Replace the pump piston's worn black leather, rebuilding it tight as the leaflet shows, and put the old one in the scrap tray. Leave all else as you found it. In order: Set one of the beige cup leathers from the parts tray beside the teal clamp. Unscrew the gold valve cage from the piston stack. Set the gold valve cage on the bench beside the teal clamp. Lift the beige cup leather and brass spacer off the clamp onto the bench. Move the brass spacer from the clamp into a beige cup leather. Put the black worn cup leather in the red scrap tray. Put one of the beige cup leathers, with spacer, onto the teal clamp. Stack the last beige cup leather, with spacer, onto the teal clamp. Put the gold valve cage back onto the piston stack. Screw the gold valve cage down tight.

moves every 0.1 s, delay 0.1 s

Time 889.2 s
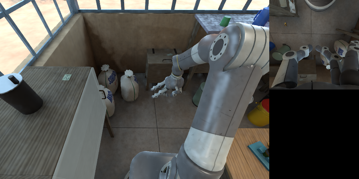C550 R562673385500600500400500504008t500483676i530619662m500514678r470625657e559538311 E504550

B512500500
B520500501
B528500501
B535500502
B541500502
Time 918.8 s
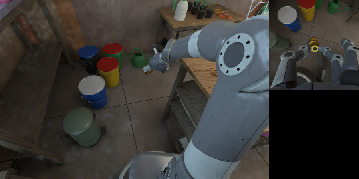C550 R528636409476583551590500543017t500480675i530595676m500520678r470595676e548528289 E504550

R500481499e500481500
R500478500e500479499
R501475500e499479498
R500474500e499479497
R500476500e500479498
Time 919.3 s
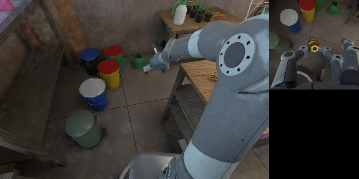C550 R528635409476583551590500543017t500480675i530595676m500520678r470595676e548528289 E504550

R500478500e500479499
R500479499e500479499
R500479499e500479499
R500479500e500479500
R500478500t500526488m500454472e500479500
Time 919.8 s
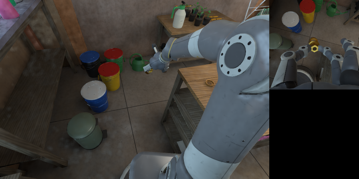C550 R528634409476583551590500543017t500480675i530595676m500520678r470595676e548528289 E504550

R500478500e500479499
R500479500e500480500
R500479500e500480499
R500480499e500480499
R500480499e500480500
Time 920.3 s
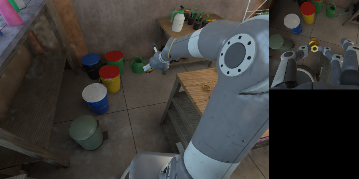C550 R528634409476583551590500543017t500480675i530595676m500520678r470595676e548528289 E504550

R500480500e500480500
R501480500e500480500
R501478500e500480499
R500478500e500480499
R500479500e500480499
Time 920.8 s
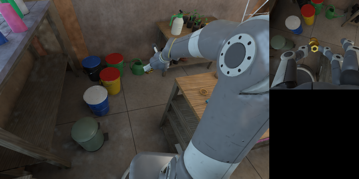C550 R528634409476583551590500543017t500480675i530595676m500520678r470595676e548528289 E504550

R500481500e500480500
R500481499e500480500
R500480499e500480500
R500478500e500480499
R500479500e500480499
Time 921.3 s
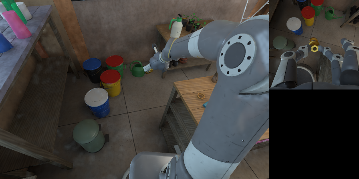C550 R528634409476583551590500543017t500480675i530595676m500520678r470595676e548528289 E504550

R500480500e500480500
R500479500e500480500
R500480500e500480500
R500480499e500480500
R500480499e500480499
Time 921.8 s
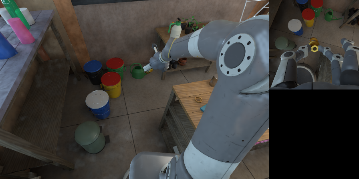C550 R528634409476583551590500543017t500480675i530595676m500520678r470595676e548528289 E504550

R500479500e500480499
R500479500e500480500
R500479500e500479500
R501479500e500479500
R500479499e500479499
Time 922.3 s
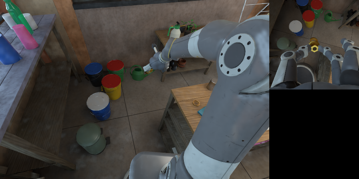C550 R528634409476583551590500543017t500480675i530595676m500520678r470595676e548528289 E504550

R500479499m500453471e500479499
R500479500e500479500
R500479500e500479500
R500480500e501480500
R500483500e501481501
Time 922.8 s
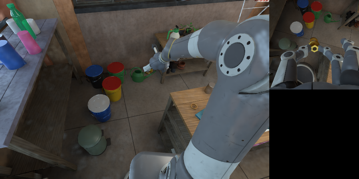C550 R528635409476583551590500543017t500480675i530595676m500520678r470595676e548528289 E504550

R501486500e501483502
R500490500e501488501
R500493500e500493500
R500496499
hold
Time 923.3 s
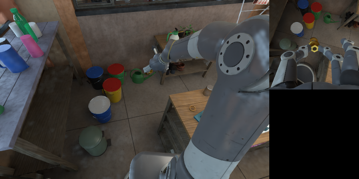C550 R528636409476583551590500543017t500480675i530595676m500520678r470595676e549527290 E504550

hold
hold
hold
B499500504
B496500510
B494500516
